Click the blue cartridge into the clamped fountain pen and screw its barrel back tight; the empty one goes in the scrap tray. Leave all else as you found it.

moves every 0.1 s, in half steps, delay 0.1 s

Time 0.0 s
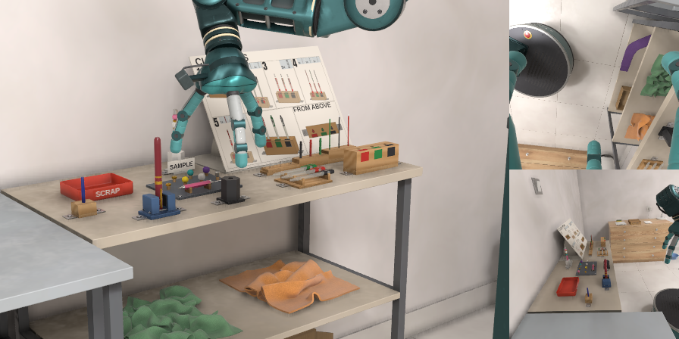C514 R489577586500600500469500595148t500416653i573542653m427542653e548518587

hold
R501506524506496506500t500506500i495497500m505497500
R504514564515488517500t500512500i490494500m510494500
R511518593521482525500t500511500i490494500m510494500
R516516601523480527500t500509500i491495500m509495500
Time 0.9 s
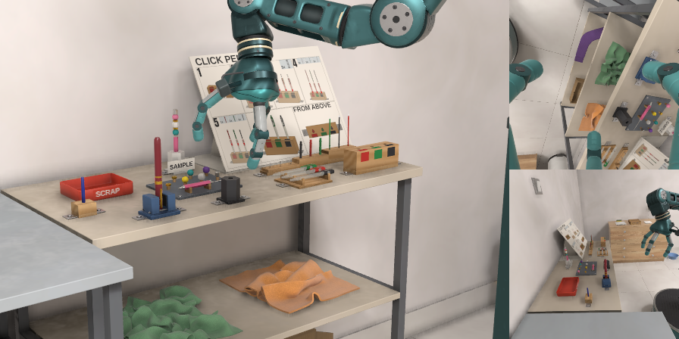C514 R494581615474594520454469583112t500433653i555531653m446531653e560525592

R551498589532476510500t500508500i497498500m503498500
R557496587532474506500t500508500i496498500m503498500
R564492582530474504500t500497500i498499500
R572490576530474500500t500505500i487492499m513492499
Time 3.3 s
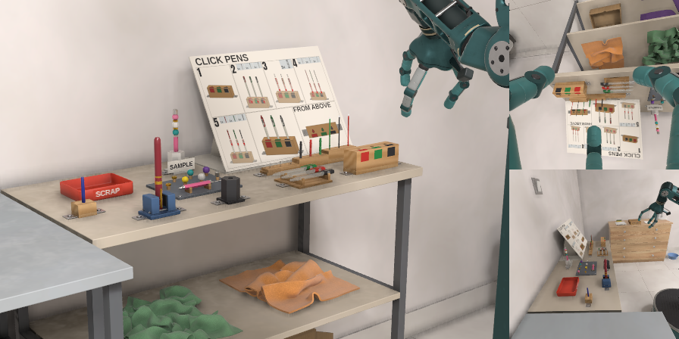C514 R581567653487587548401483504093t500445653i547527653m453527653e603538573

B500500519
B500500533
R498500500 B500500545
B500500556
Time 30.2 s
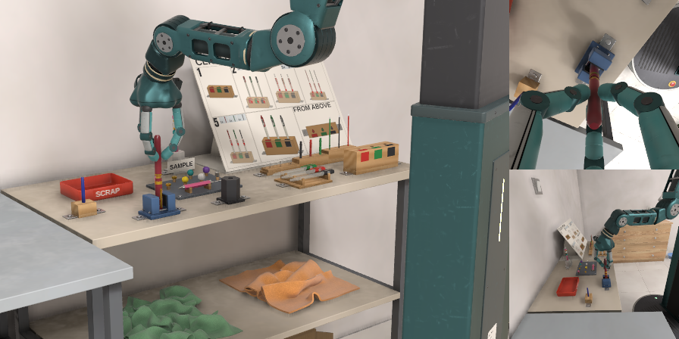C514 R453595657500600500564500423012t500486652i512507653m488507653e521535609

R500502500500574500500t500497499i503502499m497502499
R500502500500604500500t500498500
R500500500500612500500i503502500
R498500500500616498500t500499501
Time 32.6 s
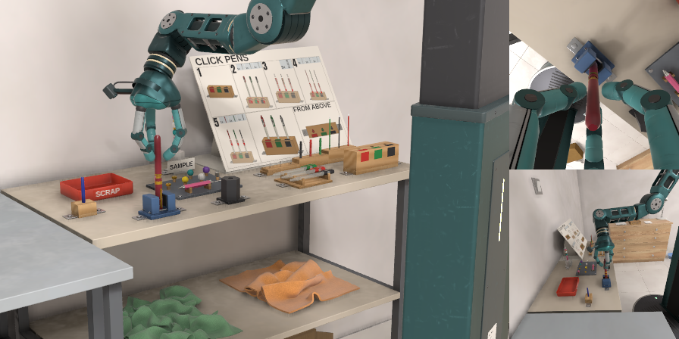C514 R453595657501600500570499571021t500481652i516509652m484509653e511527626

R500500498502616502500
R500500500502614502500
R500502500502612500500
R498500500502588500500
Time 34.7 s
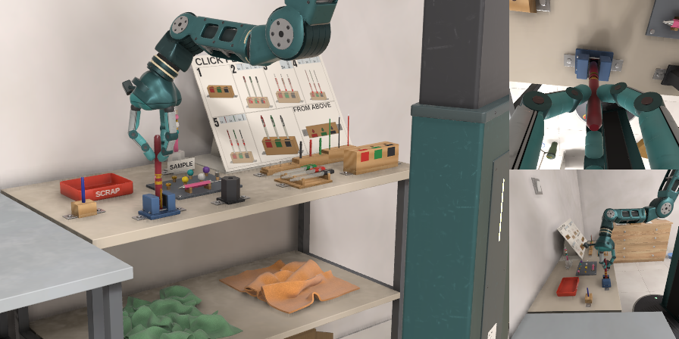C514 R453595657501600500594499534008t500487652i511506652m489506652e518532618

R500498500500384500500i483490489
R500498502498384500500m518489488
R500498502498384498500
R500498502500386498500
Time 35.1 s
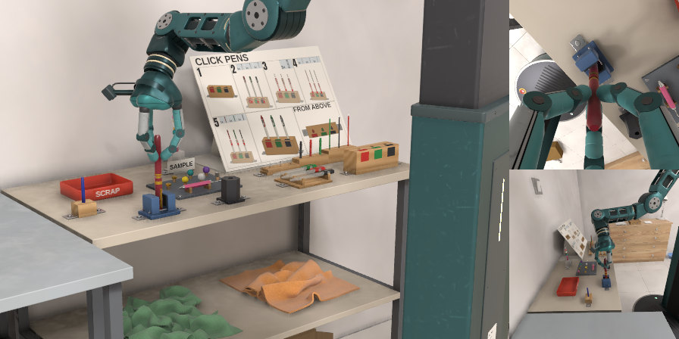C514 R453595657500600500539500592008t500488652i510506652m489506652e508525628

R500498500500386498500
R500498500500384500500
R500498502500384500500
R500498500500384500500
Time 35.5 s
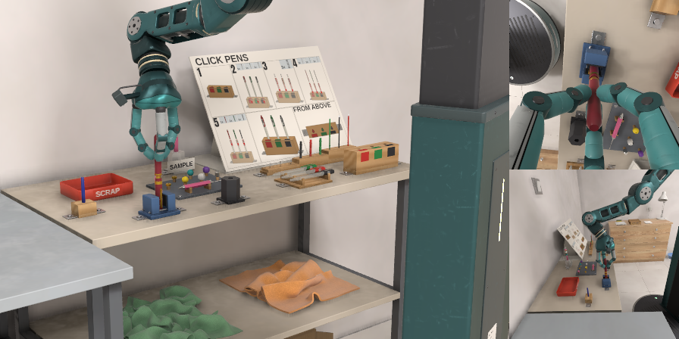C514 R453595657500600500460500592008t500488652i510506652m490506652e495514634

R500498500500384498500
R500498500502384498500
R500500500502384500500
R500500500500386500500
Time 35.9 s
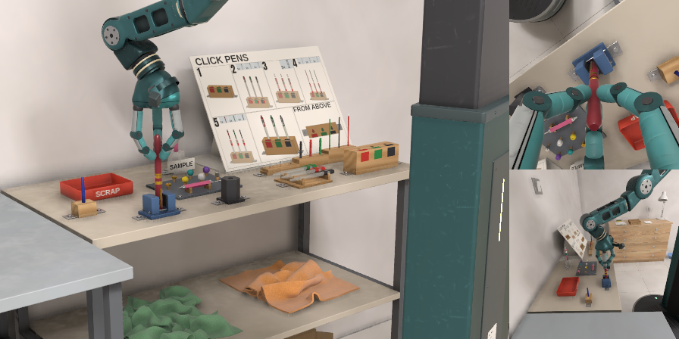C514 R453595657500600500406500533008t500488652i511506652m490506652e488510631

R500498500500386500500
R500500500502384500500
R500500500502384500500i483489489m517489489
R500500500502384500500
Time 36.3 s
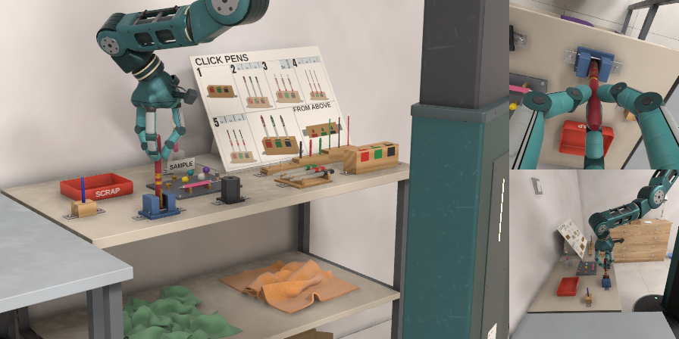C514 R453595657500600499411499454008t500488652i511506652m490506652e495521620

R500500500500386500500
R500500500500384500500
R500500500500384500500
R500500500502384500500
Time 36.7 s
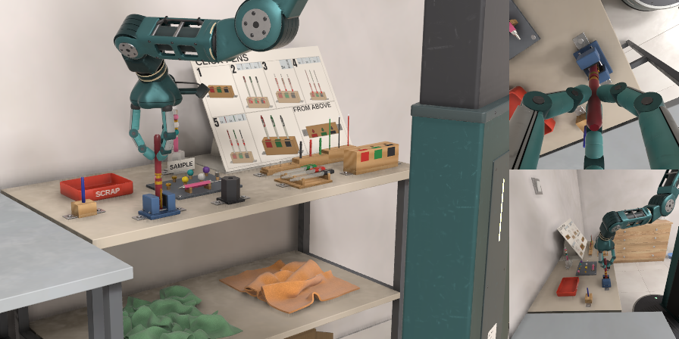C514 R453595657500600499473499404008t500488652i511506652m490506652e508530613

R500500500502386502500i483489488m517489489
R502500500500390502500i483489488m517489489
R502496500500422502500i483489488m517489489
R502492502500464500500i483489489m517489489
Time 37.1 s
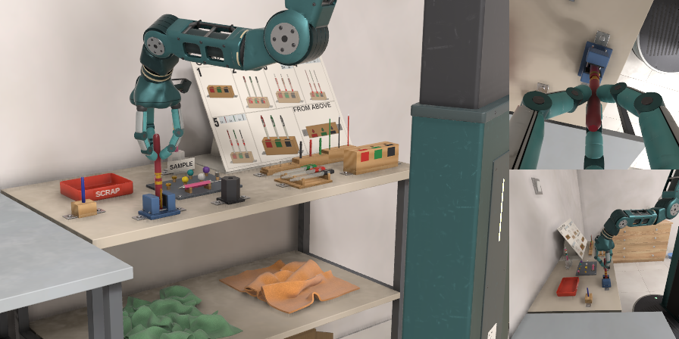C514 R453595656501600500551500414008t500488652i510506652m489506652e520535609

R502494500500492500500t500514492i484489489m516489489
Rt500510494i489492493m511492493
Ri489492493m511491493
Ri489492493m512491493
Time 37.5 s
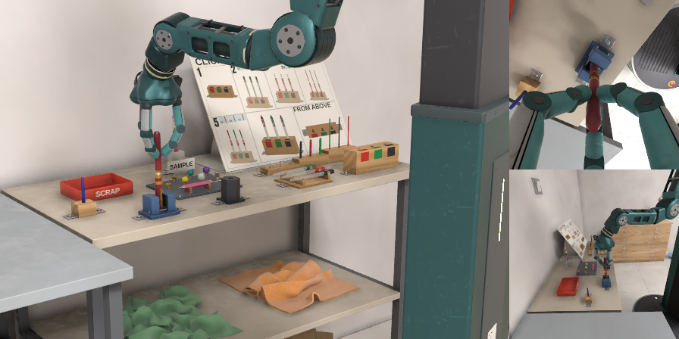C514 R453594657500600500564500423008t500488652i510506652m489506652e521535609

R500498500t500511495i489492493m512491493
R500486500i489492493m512491493
R500466500i489492493m512491493
R500452500i489492493m512491493
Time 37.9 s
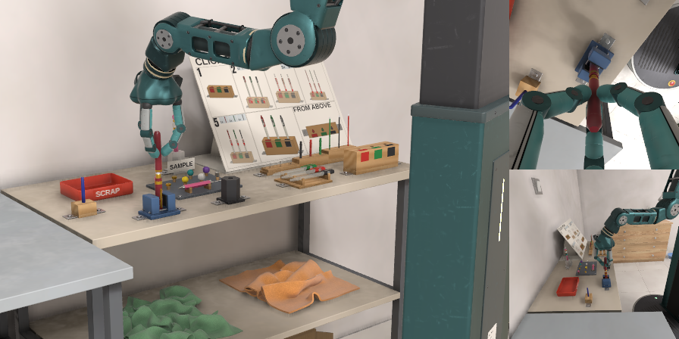C514 R454593657500600500564500423009t500487652i511506652m489506652e521535609

R500448500i489492493m512491493
R498448500i489492493m512491493
R498450500i489492493m512491493
R488450491i489492493m512491493
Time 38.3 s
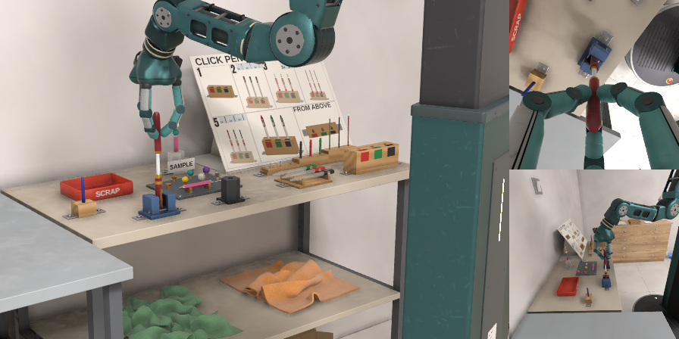C514 R453583657500600500564500423009t500488652i511506652m489506653e521535609

R475452481i489492493m512491493
R452468463i489492493m512491493
R435492448i489492493m512490493
R425512440i489492493m512490493
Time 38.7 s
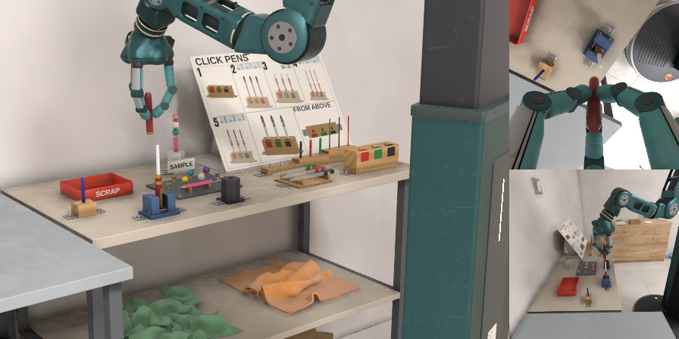C514 R448574653500600500564500423009t500488652i511506652m489506653e516533610

R427524442i489492493m512490493
R448544457i489492493m512490492
R475564479t500512494i487491492m513489491
R494556494t500513493i486490491m515488490
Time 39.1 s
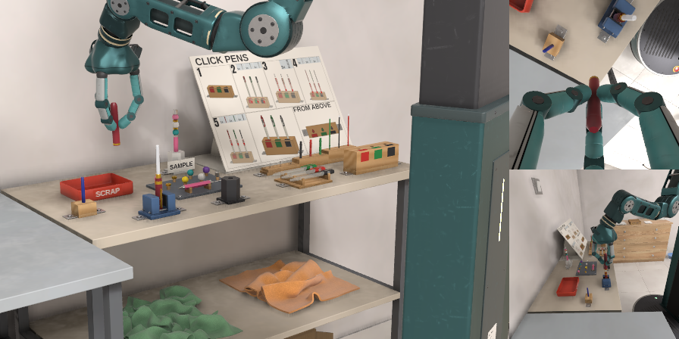C514 R435578642501600500564500423009t500488652i511506652m489506653e508531608

R500526500t500515492i484489489m517487488
Ri484489489m516488489
Rt500510494i489492493m511490492
R500500500i489492493m511490492
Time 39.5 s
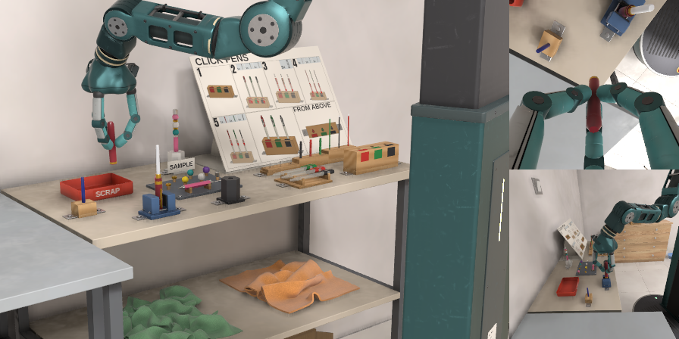C514 R434586641500600500564500423008t500488652i511506652m489506653e508531607

R500506500i489492493m511490492
R500518500t500511495i489491493m511490493e500518500
R502532500i489491493m511490493e500536500
R502546500i489491493m511490493e500546500
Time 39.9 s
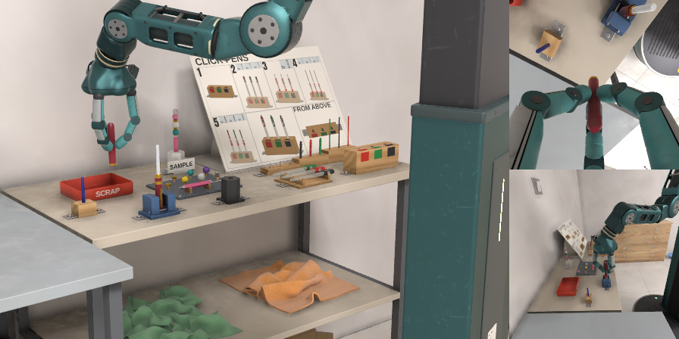C514 R434587641500600500564500423008t500487651i511506652m489506652e508532607

R500554500i489491493m511490493e500544500
R500552500i489491493m511490492e500544500
R500548500i489491493m511490492e500544500
R500542500i489491493m511490492e500544500
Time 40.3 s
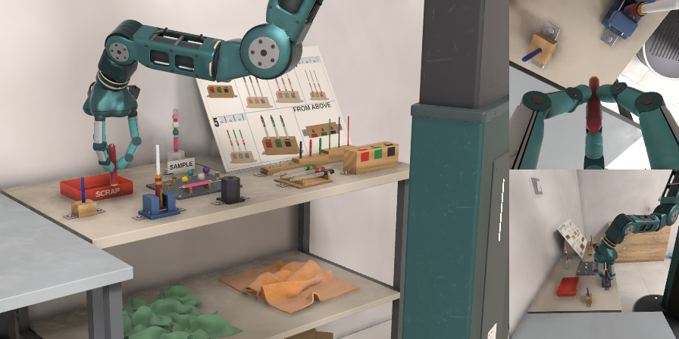C514 R434598641500600500564500423009t500488652i511506652m489506652e508541607

R500542500i489491493m511490493e500544500
R500542500i489491493m511490493e500544500
R500544500i489491493m511490493e500544500
R500542500i489491493m511490493e500544500
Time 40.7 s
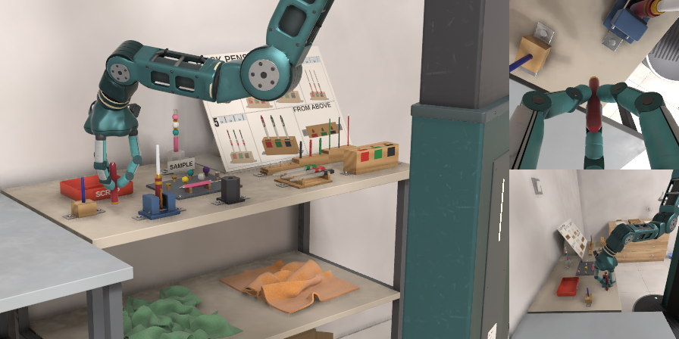C514 R434607641500600500564500423009t500488652i511506652m489506652e508550607

R500532500i489491493m511490493e500544500
R500516500i489491494m511490493e500530500
Ri489491494m511490493
Ri489491493m511490493
